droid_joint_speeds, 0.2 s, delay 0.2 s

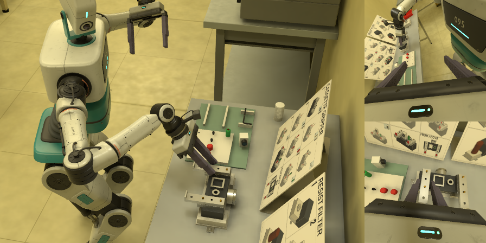R joints 82 82 -75 123 -119 75 58, 502 -404 84, 59 -15 -79, -25 -97 0, 36. L joints 68 42 -22 129 -65 90 -25, 303 60 261, 1 -78 -63, -92 25 -32, 128. Torso joints 290. Base. Camera 368 -1552 1269, 3 76 -65, 100 -5 -2

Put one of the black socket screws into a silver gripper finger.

[0.18, -0.19, 0.19, -0.34, 0.87, 0.17, -1.14, 0.72, 0.00, 0.00, -0.01, -0.01, 0.00, 0.00, -0.01, 0.00, 0.000, 0.000, 0.000, 0.00]
